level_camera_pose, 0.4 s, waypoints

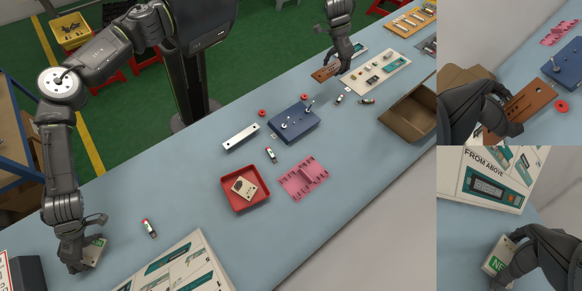R -378 661 -6, 0 100 0, -23 1 -97, 71, tips 12 -5 105, 20 79 106, 5 79 105, -9 34 55, -18 33 49. L 426 547 609, 0 100 0, -57 0 82, 45, tips 12 -9 104, 20 -67 106, 5 -67 105, -9 -36 47, -18 -36 43. Base. Camera 675, -1 89 46, 100 1 0
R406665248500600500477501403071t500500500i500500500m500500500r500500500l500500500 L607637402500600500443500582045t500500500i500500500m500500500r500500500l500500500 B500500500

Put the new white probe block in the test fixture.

R407660250500600500477500403054t501513502i500493500m500495500r500500496l501500497 L607637402500600500443500582030t502485498i500506499m499508498
